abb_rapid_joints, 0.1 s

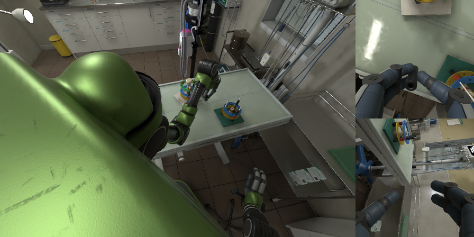R joints -25 -35 144 0 -68 1, 408 -72 197, 90 40 -17, 16 7 99, 49, tips 0 -34 145, 12 33 146, -12 33 146. L joints 21 24 109 16 -101 159, 565 382 209, -9 1 -100, 99 -14 -9, 4, tips 0 11 145, 12 -9 147, -12 -10 146. Torso joints 655. Base. Head 52 57. Camera 76 56 812, 34 43 -84, 79 -62 0
T_ROB_R: MoveAbsJ [-24.7,-35.4,143.7,-0.2,-68.0,0.6], vmax, fine, tool0;
T_ROB_R: g_MoveTo 49.3;
T_ROB_R: Set_thumb [0.0,-33.6,145.2];
T_ROB_R: Set_index [11.5,32.8,146.4];
T_ROB_R: Set_middle [-11.5,32.8,146.4];
T_ROB_L: MoveAbsJ [21.1,24.1,108.6,16.4,-100.8,158.6], vmax, fine, tool0;
T_ROB_L: g_MoveTo 3.7;
T_ROB_L: Set_thumb [0.0,11.1,145.3];
T_ROB_L: Set_index [11.5,-9.4,147.0];
T_ROB_L: Set_middle [-11.5,-10.1,146.3];
Set_torso [655.1];
Set_base [0.0,0.0,0.0];
Set_head [51.9,56.6];

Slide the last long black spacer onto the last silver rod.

T_ROB_R: MoveAbsJ [-24.7,-35.4,143.7,-0.1,-68.0,0.6], vmax, fine, tool0;
T_ROB_R: Set_thumb [0.0,-33.8,145.2];
T_ROB_R: Set_index [11.5,33.1,146.4];
T_ROB_R: Set_middle [-11.5,33.1,146.4];
T_ROB_L: MoveAbsJ [15.6,29.9,99.6,16.9,-97.6,157.5], vmax, fine, tool0;
T_ROB_L: g_MoveTo 0.0;
T_ROB_L: Set_thumb [0.0,5.5,143.1];
T_ROB_L: Set_index [11.5,-3.5,144.6];
T_ROB_L: Set_middle [-11.5,-7.3,144.9];
Set_base [0.0,-0.1,0.0];
